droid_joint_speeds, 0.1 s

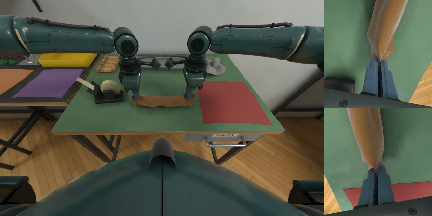R joints 102 31 -101 98 99 -84 -27, 462 -109 892, -1 -1 -100, 100 5 -1, 4. L joints 107 30 -108 101 103 -79 -20, 451 103 891, 0 1 -100, -100 -5 0, 3. Torso joints 305. Base. Head 0 50. Camera 107 0 1229, 64 0 -77, 0 -100 0

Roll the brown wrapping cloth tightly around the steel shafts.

[-0.05, -0.01, -0.02, 0.00, -0.05, 0.04, 0.01, 0.99, -0.05, 0.00, -0.02, 0.01, -0.05, 0.04, 0.01, 0.99, 0.000, 0.000, 0.000, 0.00, 0.00, 0.00]
